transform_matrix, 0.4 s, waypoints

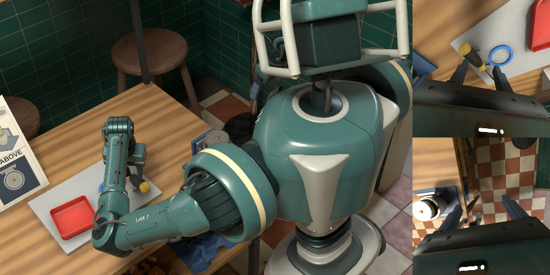R 447 -299 194, 28 3 -96, 8 -100 0, 90. L 531 163 94, 17 -8 -98, 69 72 7, 54. Base. Camera -403 612 1172, 57 -45 -69, -66 -75 -5
right matrix: 0.957 0.082 0.278 0.447 0.077 -0.997 0.026 -0.299 0.279 -0.003 -0.960 0.194; gripper: 0.090
left matrix: -0.699 0.695 0.170 0.531 0.694 0.716 -0.075 0.163 -0.174 0.066 -0.983 0.094; gripper: 0.054
base: 0.000 0.000 0.000

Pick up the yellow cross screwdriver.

left matrix: -0.311 0.918 0.248 0.522 0.946 0.324 -0.013 0.175 -0.092 0.231 -0.969 0.096
